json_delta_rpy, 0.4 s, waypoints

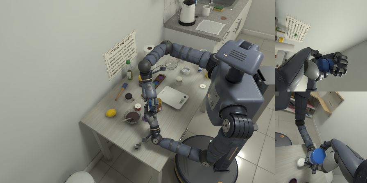R 458 1 1081, 0 0 -100, -25 97 0, 49, tips 15 15 125, 24 80 125, 6 77 125, -10 40 59, -21 39 53. L 458 2 1044, -28 -25 93, -67 75 0, 43, tips 15 -16 124, 24 -74 125, 6 -74 125, -10 -43 56, -22 -42 50. Base. Camera 441 720 1957, 9 -67 -73, -100 -6 -7

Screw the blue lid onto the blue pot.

{"right": {"position": {"x": -0.5, "y": -0.9, "z": -0.7}, "rotation": {"roll": -0.1, "pitch": 0.0, "yaw": -29.2}, "grip": 0.36, "thumb": {"thumb_x": 3.0, "thumb_y": 35.0, "thumb_z": -9.1}, "index": {"index_x": -2.0, "index_y": -20.5, "index_z": -3.9}, "middle": {"middle_x": -0.8, "middle_y": -17.5, "middle_z": -5.0}, "ring": {"ring_x": -1.0, "ring_y": 1.5, "ring_z": -2.0}, "little": {"little_x": 0.0, "little_y": 1.2, "little_z": -1.7}}, "left": {"position": {"x": 0.0, "y": 0.1, "z": 0.0}, "grip": 0.29, "thumb": {"thumb_x": 2.4, "thumb_y": -28.0, "thumb_z": -6.0}, "index": {"index_x": -1.1, "index_y": 14.0, "index_z": -3.0}, "middle": {"middle_x": -0.3, "middle_y": 11.8, "middle_z": -3.0}, "ring": {"ring_x": -0.1, "ring_y": -0.3, "ring_z": -0.1}, "little": {"little_x": 0.4, "little_y": 0.0, "little_z": -0.1}}, "base": {"forward": -0.2, "left": 0.0, "turn_left": 0.0}}
